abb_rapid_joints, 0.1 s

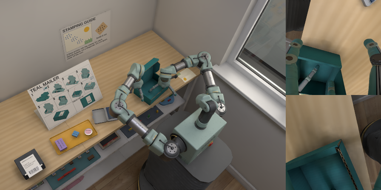R joints 108 36 -105 116 -128 114 90, 466 -207 868, 14 -26 -96, -63 72 -29, 142, tips 0 -109 127, 94 55 129, -96 55 128. L joints 104 17 -86 86 -116 115 87, 520 33 949, 4 -8 -100, 57 82 -4, 142, tips 0 82 147, 71 -41 147, -68 -47 146. Torso joints 226. Base. Camera -223 845 2360, 39 -47 -79, -67 -74 11
T_ROB_R: MoveAbsJ [107.6,35.7,-105.1,115.7,-127.7,113.7,89.5], vmax, fine, tool0;
T_ROB_R: g_MoveTo 142.1;
T_ROB_R: Set_thumb [0.0,-108.5,127.2];
T_ROB_R: Set_index [94.4,54.6,129.4];
T_ROB_R: Set_middle [-95.9,55.3,128.2];
T_ROB_L: MoveAbsJ [103.6,17.4,-86.2,86.0,-116.2,115.1,87.2], vmax, fine, tool0;
T_ROB_L: g_MoveTo 142.1;
T_ROB_L: Set_thumb [0.0,81.8,146.9];
T_ROB_L: Set_index [71.2,-41.3,147.1];
T_ROB_L: Set_middle [-68.5,-47.0,146.1];
Set_torso [226.0];
Set_base [0.0,0.0,0.0];

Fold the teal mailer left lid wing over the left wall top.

T_ROB_R: MoveAbsJ [107.6,32.9,-108.0,114.0,-128.0,115.7,88.4], vmax, fine, tool0;
T_ROB_R: g_MoveTo 141.5;
T_ROB_R: Set_thumb [0.0,-108.6,127.0];
T_ROB_R: Set_index [95.2,55.2,128.8];
T_ROB_R: Set_middle [-86.9,53.9,134.3];
T_ROB_L: MoveAbsJ [103.8,15.3,-87.2,80.5,-116.2,114.6,84.0], vmax, fine, tool0;
T_ROB_L: Set_thumb [0.0,81.3,147.1];
T_ROB_L: Set_index [70.6,-40.9,147.2];
T_ROB_L: Set_middle [-76.1,-50.2,142.5];
Set_base [0.1,-0.2,0.0];
